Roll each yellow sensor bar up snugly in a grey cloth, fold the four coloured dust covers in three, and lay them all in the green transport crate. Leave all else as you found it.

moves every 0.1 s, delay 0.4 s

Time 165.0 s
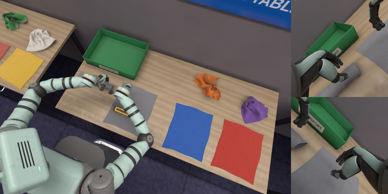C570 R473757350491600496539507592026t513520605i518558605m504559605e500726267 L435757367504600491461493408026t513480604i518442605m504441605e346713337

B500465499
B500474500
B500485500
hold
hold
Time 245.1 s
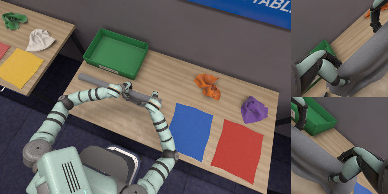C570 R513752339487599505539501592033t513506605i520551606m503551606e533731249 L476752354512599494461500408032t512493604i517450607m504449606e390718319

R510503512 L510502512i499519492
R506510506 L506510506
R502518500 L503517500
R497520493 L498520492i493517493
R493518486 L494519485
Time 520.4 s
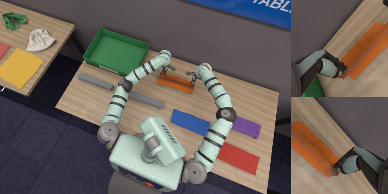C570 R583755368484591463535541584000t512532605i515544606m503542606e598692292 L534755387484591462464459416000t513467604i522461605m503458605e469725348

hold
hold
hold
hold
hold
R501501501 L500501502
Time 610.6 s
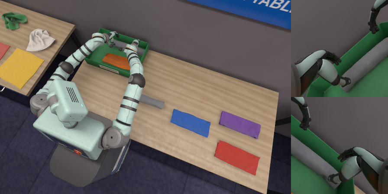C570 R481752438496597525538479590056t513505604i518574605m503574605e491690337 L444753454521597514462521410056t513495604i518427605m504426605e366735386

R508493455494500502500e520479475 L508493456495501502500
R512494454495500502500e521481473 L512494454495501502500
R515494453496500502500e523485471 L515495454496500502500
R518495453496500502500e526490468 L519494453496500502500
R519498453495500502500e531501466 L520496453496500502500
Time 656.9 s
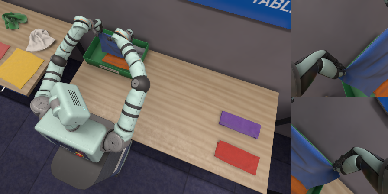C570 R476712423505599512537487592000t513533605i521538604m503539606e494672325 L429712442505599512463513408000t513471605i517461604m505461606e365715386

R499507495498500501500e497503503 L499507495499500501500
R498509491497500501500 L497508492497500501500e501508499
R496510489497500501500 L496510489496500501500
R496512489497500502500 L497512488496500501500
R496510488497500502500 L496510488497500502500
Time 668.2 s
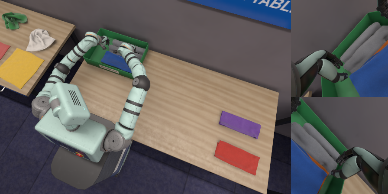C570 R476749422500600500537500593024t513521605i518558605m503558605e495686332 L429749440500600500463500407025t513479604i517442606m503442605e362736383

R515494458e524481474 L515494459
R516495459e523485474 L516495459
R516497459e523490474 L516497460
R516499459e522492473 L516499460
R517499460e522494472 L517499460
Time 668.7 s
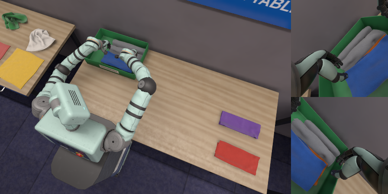C570 R481747408500600501537498593026t513520605i518558605m503559606e506676321 L434747426500600501463501407026t513480604i517441606m503441606e363738382

R518499460e522497471 L517498460
R518500460e521499470 L518499460
R518502460 L518501460
R519502461 L519502460e517485502
R519503462 L518502463e516479503
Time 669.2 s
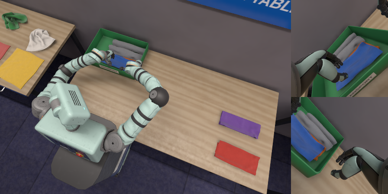C570 R489747388500600502537499593026t513520605i518558605m503559606e516671307 L442747407500600501463501407026t513480604i517441606m503441606e367739382

R515503469 L514502470499500500500
R510502478 L510501478
R505500489499500500500 L504500488
hold
hold
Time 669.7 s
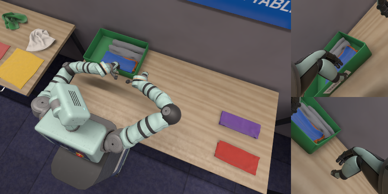C570 R500748365500600501537499593026t513520605i518558605m503559606e530673285 L453748384500600501463501407026t513480604i517441606m503441606e378730382

hold
L499498499
hold
B500499500
B499495500
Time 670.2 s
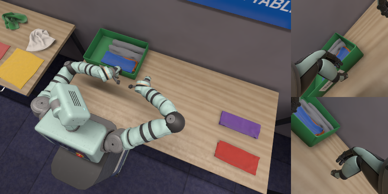C570 R502749361500600501537500593026t513520605i518558605m503559606e531674282 L455749380500600500463500407026t513480604i517441606m503441606e379729382

R499499499 B498490500
B497484501
B496478501
B496473500
B495469500
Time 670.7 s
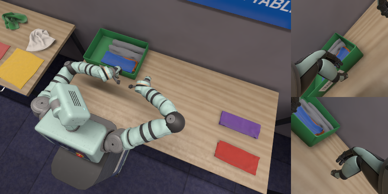C570 R503749360500600500538500593026t513520605i518558605m503559606e533674280 L456749379500600500463500407026t513480604i517441606m503441606e381729381

B494464501
B493458501
B492454501
B491450501
B491446501
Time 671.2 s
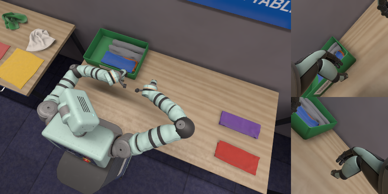C570 R514749354500600500537500593026t513520605i518558605m503559606e543674274 L466749373500600500463500407026t513480604i517441606m503441606e391729374

B490443501
B489440501
B489436501
B489434501
B489432501
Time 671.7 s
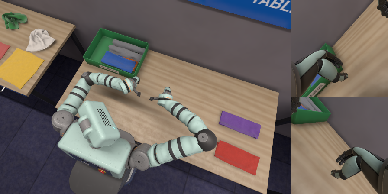C570 R536749340500600500537500593026t513520605i518558605m503559606e565674261 L488749359500600500463500407026t513480604i517441606m503441606e413729360

B488431501
B488429501
B488428501
B488429501
B487429502
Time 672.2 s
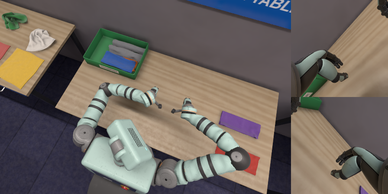C570 R569749319500600500537500593026t513520605i518558605m503559606e602674238 L522749338500600500464500407026t513480604i517441606m503441606e450729337

B487428502
B488429501
B488431501
B489433501
B489435501
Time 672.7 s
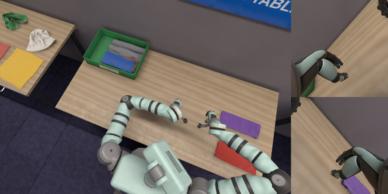C570 R603749299500600500536500593026t513520605i518558605m503559606e637674218 L556749317500600500464500407026t513480604i517441606m503441606e483729316

B489437501
B490440501
B491443501
B491448501
B491451501
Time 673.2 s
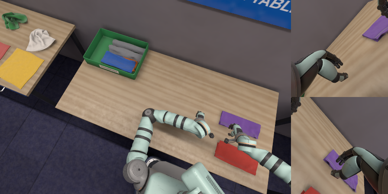C570 R635749279500600500536500593026t513520605i518558605m503559606e668674199 L588749297500600500465500406026t513480604i517441606m503441606e515729296

B492455501
B493460501
B494465501
B495470500
B496474500
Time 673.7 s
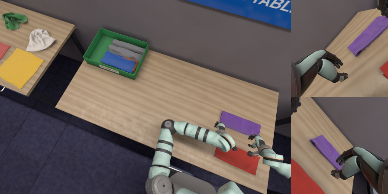C570 R661749264500600500535500594026t513520605i518558605m503559606e693674185 L613749282500600500465500406026t513480604i517441606m503441606e539729281

B496479501
B497485501
B499491500
hold
hold
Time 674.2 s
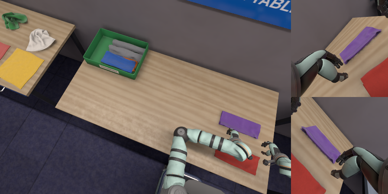C570 R675749256500600500535500594026t513520605i518558605m503559606e705674178 L627749274500600500465500406026t513480604i517441606m503441606e551729274

hold
hold
hold
hold
hold
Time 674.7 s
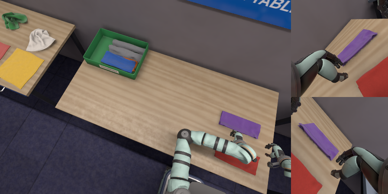C570 R678749254500600500535500594026t513520605i518558605m503559606e709674176 L630749272500600500465500406026t513480604i517441606m503441606e555729272

hold
R498503497 L499503498
R498509493500501500500 L499509496500501500500
R498516490499502500500 L500516494500502500500
R497521488499502500500 L500521493499503500500
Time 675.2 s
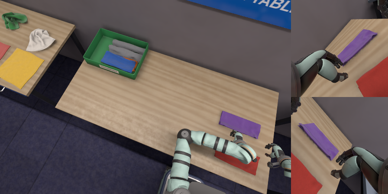C570 R679749254500600501535500594026t513520605i518558605m503559606e709674175 L631749271500600500465500406026t513480604i517441606m503441606e555729272

R497523489499502500500 L500523494
R497523491 L500524496499501500500e498525491
R497523492499501500500 L499524496e497525491
R497524493 L498524496499501500500
R497525495499500501500 L498524498499500500500
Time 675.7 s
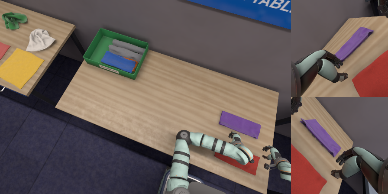C570 R678758250500600499537501593026t513520605i518558605m503559606e711678177 L631758269500600499462499407026t513480604i517441606m503441606e554738269

R498524497499500501500 L499524499499500501500
R498519498e498509514 L499519498
R498513499e498506511 L499513498
R499505499 L498506499
R499501499
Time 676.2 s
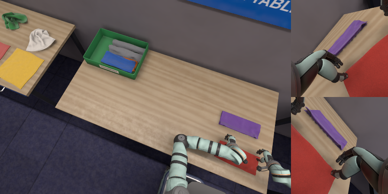C570 R677772246499600497539503592026t513520605i518558605m503559606e712685183 L631772268499600497462497408026t513480604i517441606m503441606e552748265

hold
L499499499
Lt499501500
Rt500499500
L499499500
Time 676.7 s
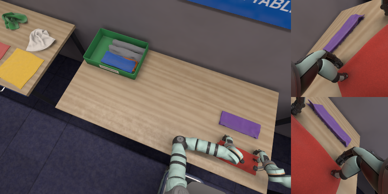C570 R677777246499600497539503592026t513520604i518558605m503559606e712687186 L631777268498600497461497408026t513479604i517441606m503441606e552751264

hold
L498499500
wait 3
Rt500504500i500495500m500494500 Lt500496501i500507500m500506500
R500499500 L499499500t500496500
Rt500504500m500494500 Lt500495500i500507500m500506500
R500499501t500504500i500495500m500494500 Lt500494499i500508499m500506499
Rt500504500i500495500m500494500 L500500501i500507500m500506500
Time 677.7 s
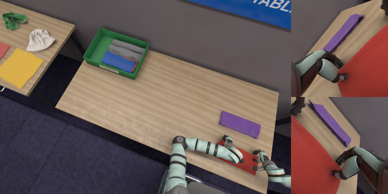C570 R677777246499600497539503592026t513520604i518558605m503559606e711687186 L631778268498600497461496408026t513480604i517442606m503441606e551751264

R499500501t500504500i500495500m500494500 L500501501t500495500i500507500m500505500
Rt500505500i500495500m500494499 L499502500t500495500i500507500m500505500
R499501500t500506500i500494500m500493499 Lt500494500i500508498m500506500
Rt500507500i500494500 L499503500t500499500i500508498m500506500
R500502500t500502499i500493499m500494499 Lm500506500
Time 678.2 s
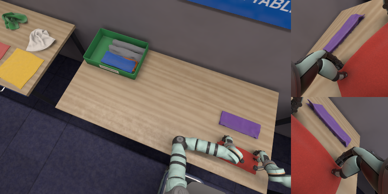C570 R677777246499600497539503592014t513524605i518551605m503550606e711687186 L631777268498600497461496408012t513476605i517452606m503450605e551751264

Ri500491498m500494499 Lm500506499
R500502500m501494500 L500502500t500490498i500504499m500502499
Rt501510498i499495498m501499499 Lt501484495i499507497m501502497
Rt501516496i498494497m501498498 Lt501478493i498511495m501503497
Rt502522494i498492496m500497497 Lm501505497
